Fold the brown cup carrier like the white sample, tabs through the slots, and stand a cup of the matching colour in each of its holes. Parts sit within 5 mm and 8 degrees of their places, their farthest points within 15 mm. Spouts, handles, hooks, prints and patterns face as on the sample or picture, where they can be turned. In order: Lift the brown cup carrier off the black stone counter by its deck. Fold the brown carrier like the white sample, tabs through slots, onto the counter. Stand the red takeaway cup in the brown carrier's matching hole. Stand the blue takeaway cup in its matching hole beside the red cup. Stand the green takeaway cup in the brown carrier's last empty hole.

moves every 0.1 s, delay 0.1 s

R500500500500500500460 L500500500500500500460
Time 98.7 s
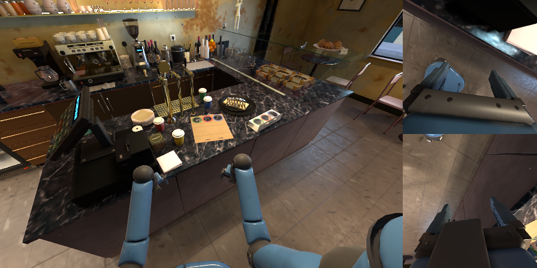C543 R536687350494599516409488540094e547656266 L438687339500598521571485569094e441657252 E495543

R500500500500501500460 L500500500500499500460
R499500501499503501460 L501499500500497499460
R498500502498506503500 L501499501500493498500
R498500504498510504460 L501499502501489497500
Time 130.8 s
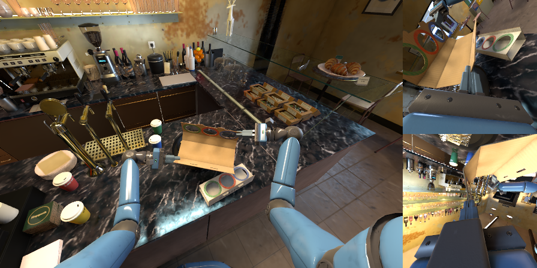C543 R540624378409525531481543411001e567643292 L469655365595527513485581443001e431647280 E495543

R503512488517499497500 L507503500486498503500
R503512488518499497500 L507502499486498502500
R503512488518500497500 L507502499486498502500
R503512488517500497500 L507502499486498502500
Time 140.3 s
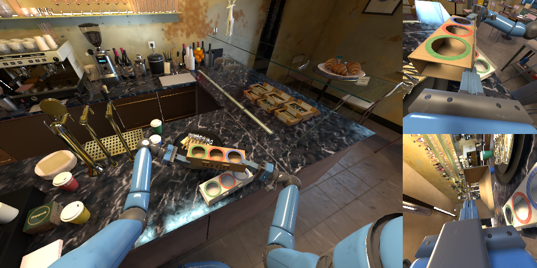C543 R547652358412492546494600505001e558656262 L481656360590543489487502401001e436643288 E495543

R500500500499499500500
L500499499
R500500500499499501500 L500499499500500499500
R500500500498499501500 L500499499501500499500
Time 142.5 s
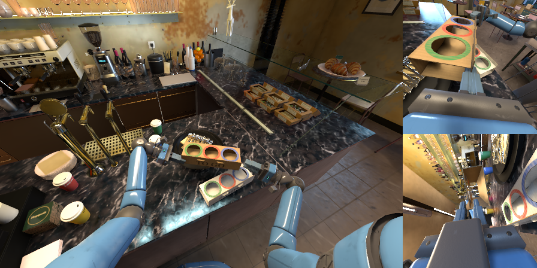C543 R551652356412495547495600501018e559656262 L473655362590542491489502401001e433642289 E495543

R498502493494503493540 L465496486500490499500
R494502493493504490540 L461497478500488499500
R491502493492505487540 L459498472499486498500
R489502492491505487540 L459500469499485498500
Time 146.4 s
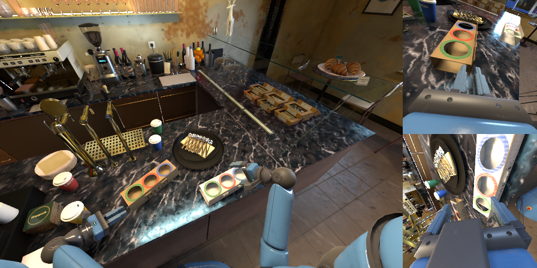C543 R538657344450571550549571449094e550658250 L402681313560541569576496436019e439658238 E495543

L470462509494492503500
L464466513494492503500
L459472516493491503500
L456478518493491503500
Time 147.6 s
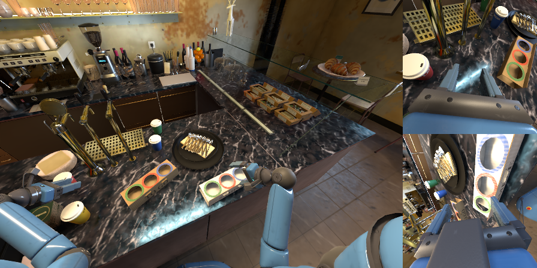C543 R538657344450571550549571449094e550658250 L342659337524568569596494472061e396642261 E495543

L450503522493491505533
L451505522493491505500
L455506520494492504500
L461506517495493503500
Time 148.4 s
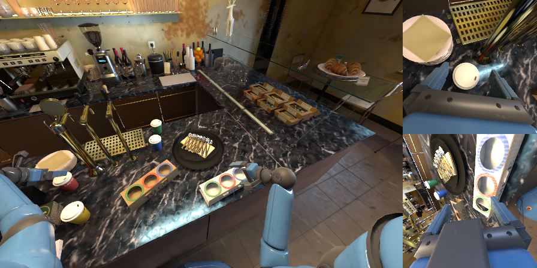C543 R538657344450571550549571449094e550658250 L312662351506579561600499491094e377620275 E495543

hold
hold
L501504500
L500509500
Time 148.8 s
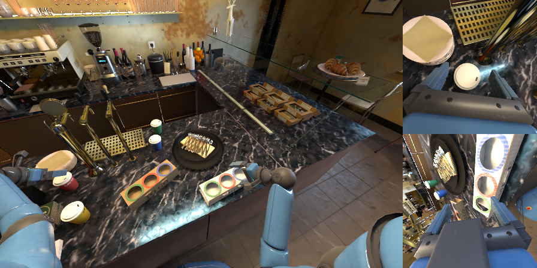C543 R538657344450571550549571449094e550658250 L311663351505579561600500492094e377620275 E495543

L500514500
L499518499
L500522499
L500522500
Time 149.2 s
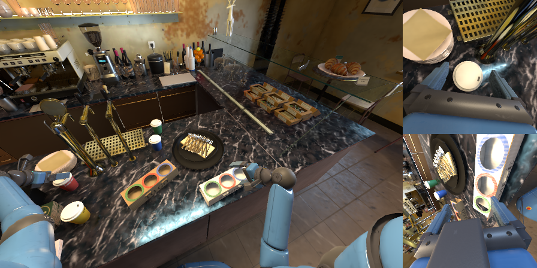C543 R538657344450571550549571449094e550658250 L311671351505579561600500491094e377619275 E495543

L500519500
L499515500
L499510500
L500506499
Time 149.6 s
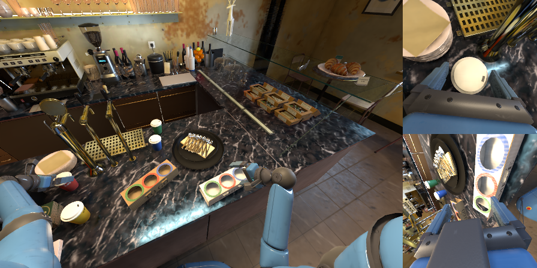C543 R538657344450571550549571449094e550658250 L311678351505579561600500491094e376618276 E495543

hold
hold
L500500500500500500497
hold
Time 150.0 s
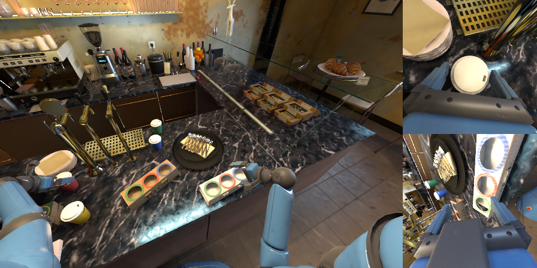C543 R538657344450571550549571449094e550658250 L311679351505579561600500492094e376617276 E495543

hold
hold
L501499500500500500497
hold
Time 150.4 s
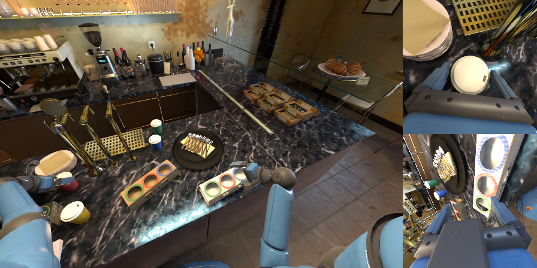C543 R538657344450571550549571449094e550658250 L311679351505579561600500492088e376618276 E495543

L500500500500500500497
hold
L500500499500500500497
hold
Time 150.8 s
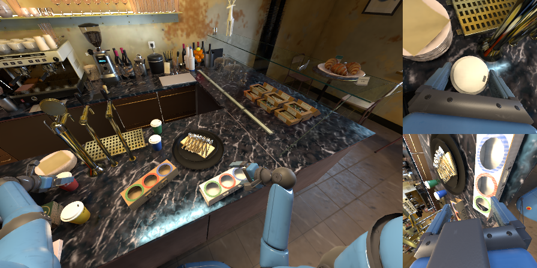C543 R538657344450571550549571449094e550658250 L311679351505579561600500491082e376618276 E495543

L500500500500500500497
hold
L500499500500500500497
hold
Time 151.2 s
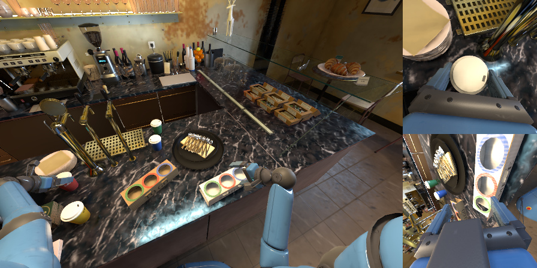C543 R538657344450571550549571449094e550658250 L311679351505579561600500492081e376618276 E495543

hold
L500496500
L500492500
L500483499500498500500
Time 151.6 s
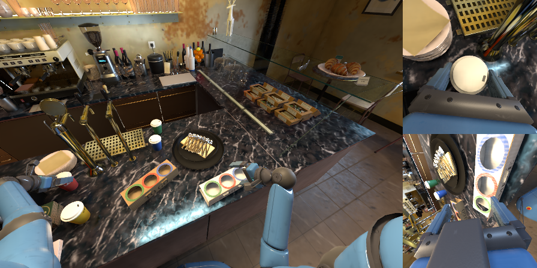C543 R538657344450571550549571449094e550658250 L311678351505579561600500492081e376618276 E495543

L501475496500496500500
L505466492500493500500
L508460487500491500500
L512459480501489500500
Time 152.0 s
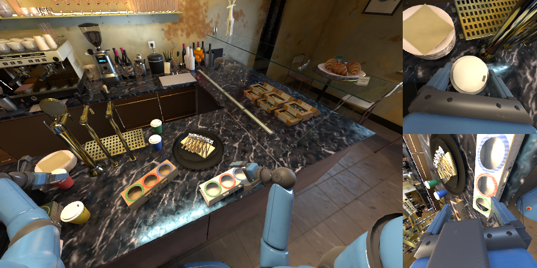C543 R538657344450571550549571449094e550658250 L313664348499580561600500502081e382627272 E495543

L515461474501487500500
L519466468500487500500
L521471464500487500500
L523476462500487500500
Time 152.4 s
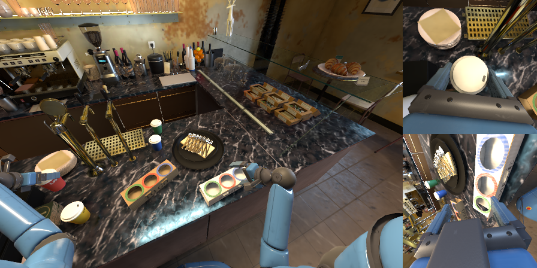C543 R538657344450571550549571449094e550658250 L321649334486579559598500522081e391638265 E495543

L524479461500487500500
L525483459500487500500
L525486459500488499500
L522489463500489499500
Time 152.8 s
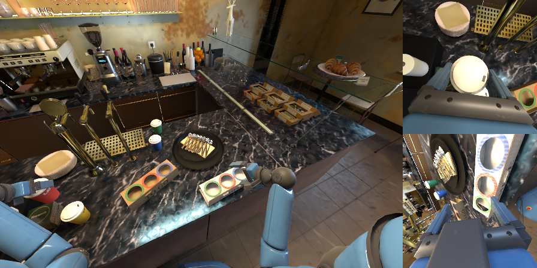C543 R538657344450571550549571449094e550658250 L332641316475579556591500541081e401646257 E495543

L518492468500491500500
L513495477500493500500
L508497486500496500500
L504498494500498500500
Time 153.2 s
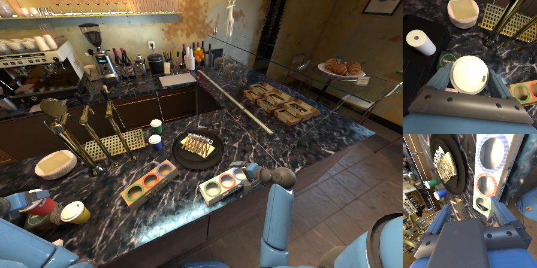C543 R538657344450571550549571449094e550658250 L338639306469579553586500550081e407650253 E495543

hold
hold
B500500499
B502498492
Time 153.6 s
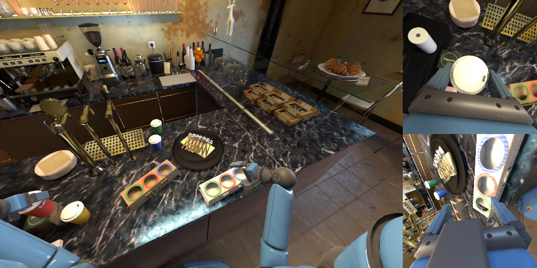C543 R538657344450571550549571449094e550658250 L338639305469579552586500551081e407650252 E495543

L501499499 B505494479
B508489465
R503502502500500500500 B511485452
B513482442
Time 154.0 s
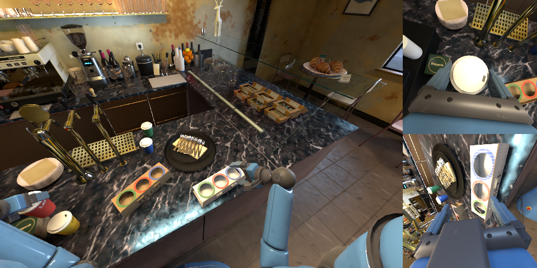C543 R539657345451571551550571449094e551658250 L339639305469579553586500551081e408650253 E495543

B514479435
B515478431
B515478430
B514479432
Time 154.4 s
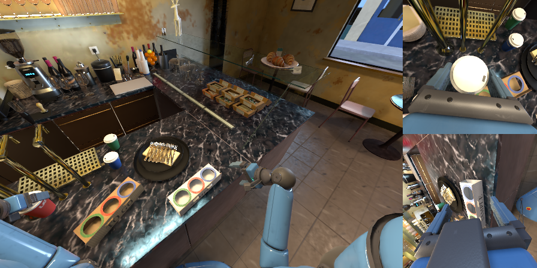C543 R538657344451571550549571449094e548658249 L338639305469579552586500551081e405650248 E495543

B513481438
B511484447
B509488458
B506492471
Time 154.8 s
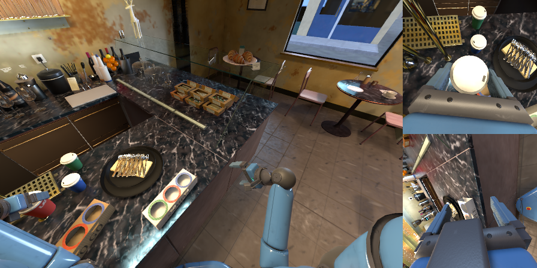C543 R538657344450571550549571449094e549658249 L338638305468579552586501551081e406650251 E495543

B503496485
R498498498
hold
hold
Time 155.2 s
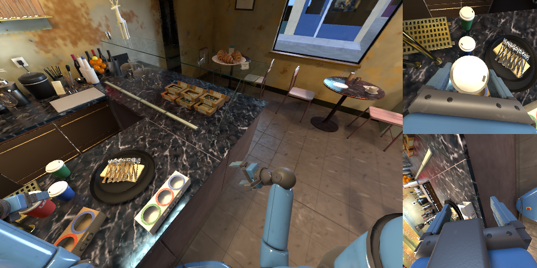C543 R538657344451571550549571449094e550658250 L338639305468579552586500551081e407650252 E495543

hold
hold
hold
hold
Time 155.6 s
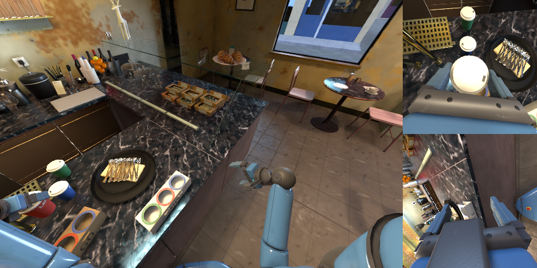C543 R538657344451571550549571449094e549658249 L338639305469579552586500551081e407650252 E495543

hold
hold
E503500
E520502
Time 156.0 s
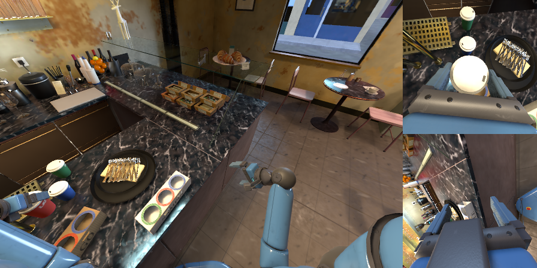C543 R539657344451571551549571449094e550658250 L338639306469579552586500551081e407650253 E496543

E550506
E584510
E611513
E623514
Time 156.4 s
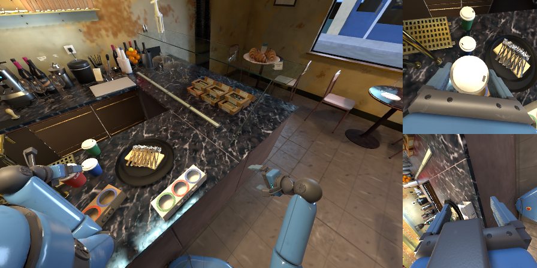C545 R571656327468571563532571437094e553657233 L368638350486579559597500523081e418649278 E513546

E619513
E597511
E562507
hold
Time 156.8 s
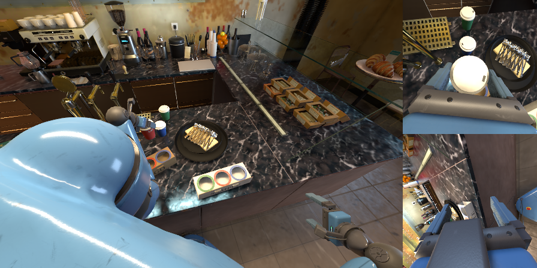C548 R606655284499571571501571429094e549656208 L434637394513579560598500478081e447648308 E539548

hold
hold
hold
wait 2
L499502494
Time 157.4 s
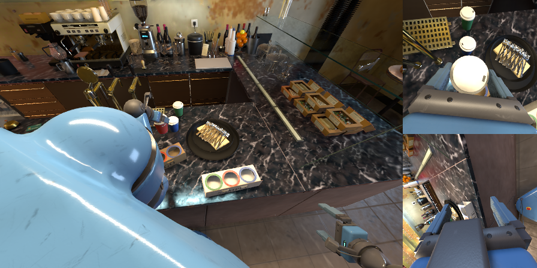C548 R608655280502571571498571429094e548656206 L440637396516579559597500474081e450648310 E541549

L498507487
L496513478
L494518470
L493523462500501500500
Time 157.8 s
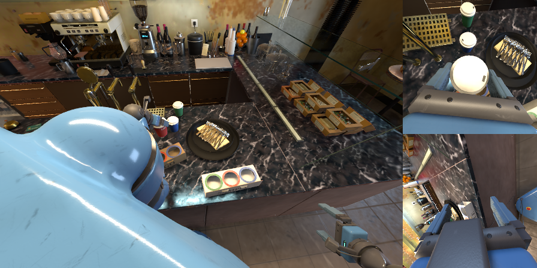C548 R608655280502571571498571429094e548656206 L439640391516579559597500474081e452651304 E541549

L493525458
L493524460
L494521465
L496516475
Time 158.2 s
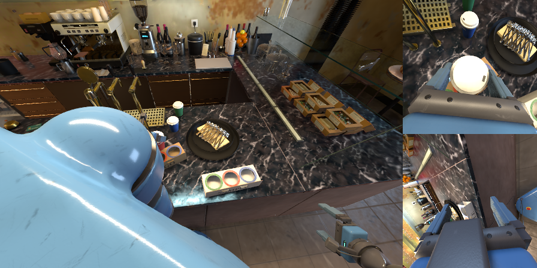C548 R608655280502571571498571429094e548656206 L436652372516579559596500473081e460656282 E541549

L497510485
L498505493
hold
hold
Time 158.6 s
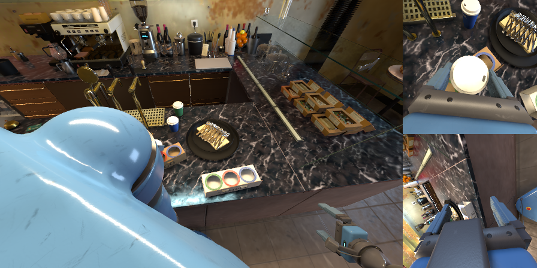C548 R608655280502571571498571429094e548656206 L435657366516579559596500473081e462656277 E541549

hold
L500502499
L500506499
L500511499
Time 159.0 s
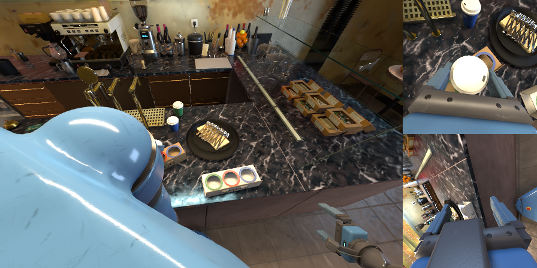C548 R608655280502571571498571429094e548656206 L435657366516579559596500473081e462656277 E541549

L500516500
L499522500
L499524499
L500523499
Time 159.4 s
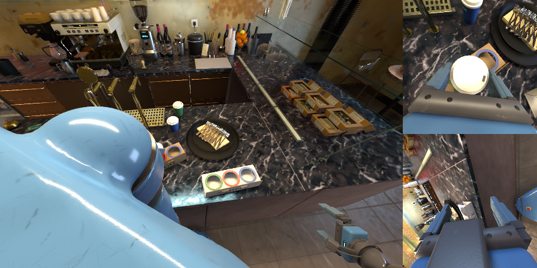C548 R608655280502571571498571429094e548656206 L434666366516579559596500473081e466656272 E541549

L500520499
L500516499
L500512500
L500508500
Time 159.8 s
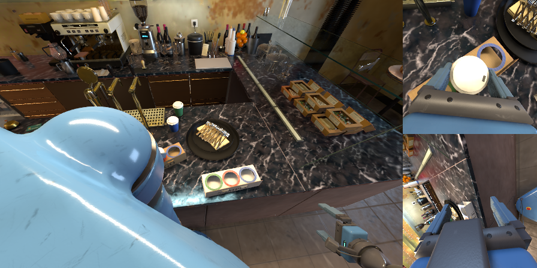C548 R608655280502571571498571429094e548656206 L434674366516579559596500473081e467656270 E541549

L500504500500500500513
L500501499
hold
hold
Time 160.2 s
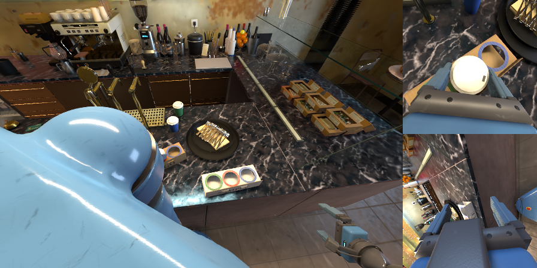C548 R608655280502571571498571429094e548656206 L434677366516579559596500473081e468656269 E541549

hold
hold
hold
L500496500
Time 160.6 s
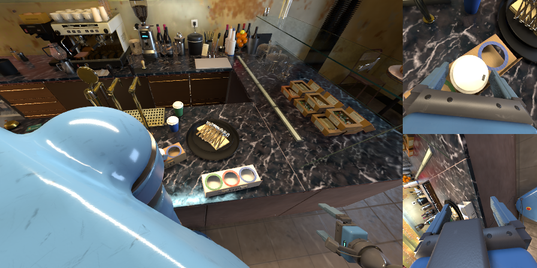C548 R608655280502571571498571429094e548656206 L434677366516579559596500473094e468656269 E541549

L500491501
L501484503
L502479506
L503477515500501500500
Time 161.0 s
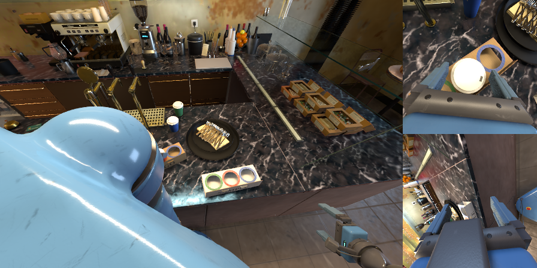C548 R608655280502571571498571429094e548656206 L435670367516579559596500473094e466656272 E541549

L504478524
L506483534500501499500
L507488541500502499500
L508492546500502500500
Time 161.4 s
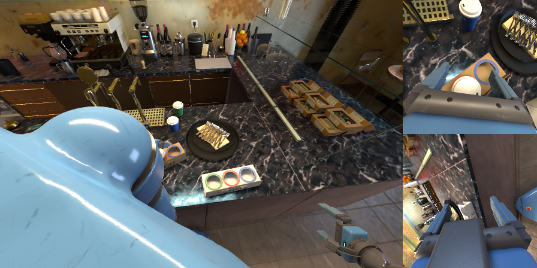C548 R608655280502571571498571429094e548656206 L437663379518579559596500472094e460656281 E541549

L509495547500502500500
L509496547
L509497548500501500500
L509498548500501500500
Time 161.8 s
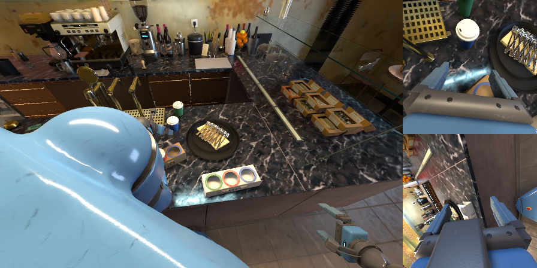C548 R608655280502571571498571429094e548656206 L442661403519580557595499469094e454651303 E541549

L509498548500502500500
L508499547
L508500546500501501500
L507500540
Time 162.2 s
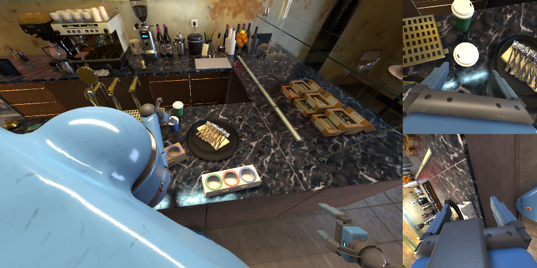C548 R608655280502571571498571429094e548656206 L446661424520580556594499467094e452644320 E541549

L506499533501501500500
L503500523
L502500514
L500500506500500500500
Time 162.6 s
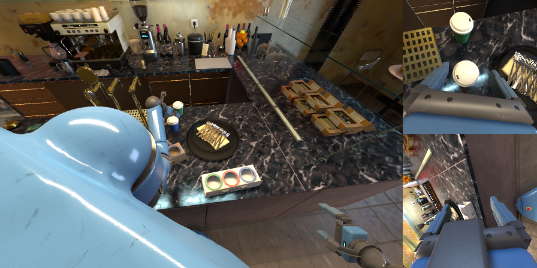C548 R608655280502571571498571429094e548656206 L448661435521580556594500466094e452638328 E541549

hold
hold
hold
L500503500
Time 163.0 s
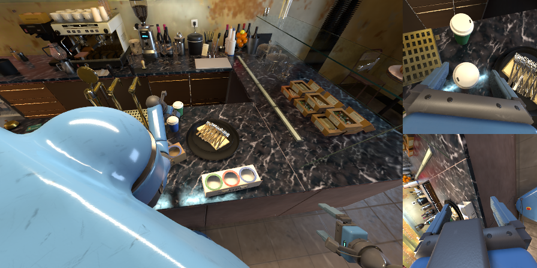C548 R608655280502571571498571429094e548656206 L448661436521580556594500466094e452638328 E541549

L499508500
L499514500
L498519500
L498522500500500501500
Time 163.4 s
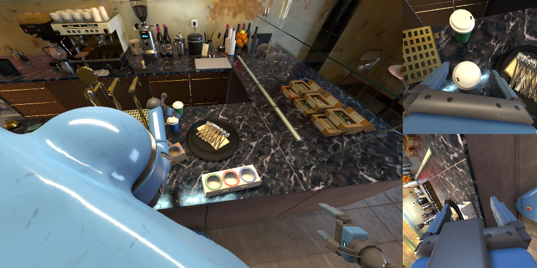C548 R608655280502571571498571429094e548656206 L447667436521580556594500466094e452639327 E541549

L499522500
L500519500
L500515500
L500510500
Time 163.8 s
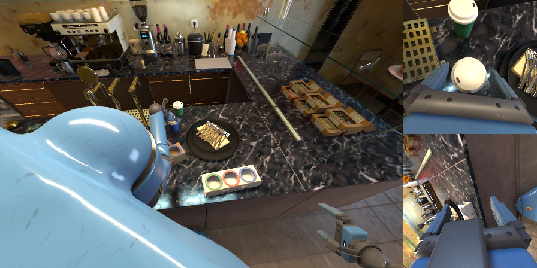C548 R608655280502571571498571429094e548656206 L447674436520580556594500466094e452640326 E541549

L500506500
L500503500
hold
hold
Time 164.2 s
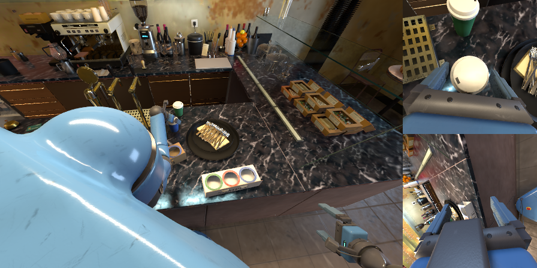C548 R608655280502571571498571429094e548656206 L447677436520580556594500466094e452640326 E541549

L500499499500500500497
hold
hold
L500500500
L500500500500500500497
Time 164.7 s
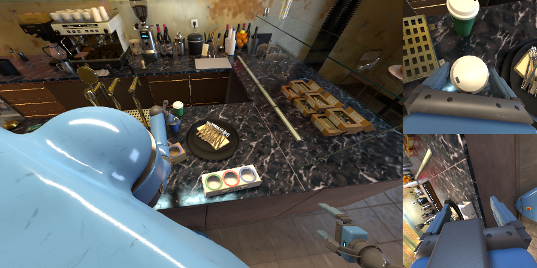C548 R608655280502571571498571429094e548656206 L447677436520580556594500466091e452640326 E541549

hold
L500500500500500500497
hold
L500499500500500500497
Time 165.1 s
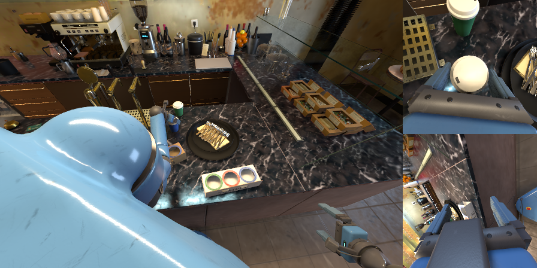C548 R608655280502571571498571429094e548656206 L447677436520580556594500466085e452640326 E541549

hold
L499499500500500500497
hold
L500499500500500500497
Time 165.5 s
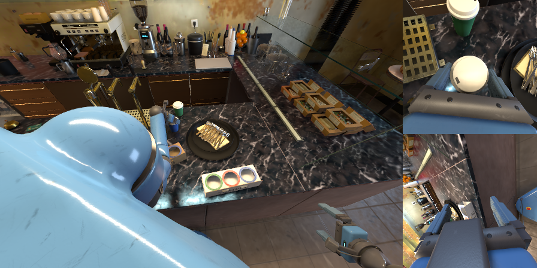C548 R608655280502571571498571429094e548656206 L447677436520580556594500466082e452640326 E541549

L500494499
L501487498501501500500
L501478495501502500500
L501469491500502500500
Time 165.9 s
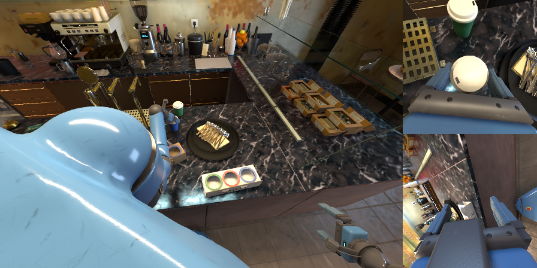C548 R608655280502571571498571429094e548656206 L447673435521580556594500465082e452640325 E541549

L502463484500502500500
L504461477500503500500
L505466469500503500500
L506472463500503500500
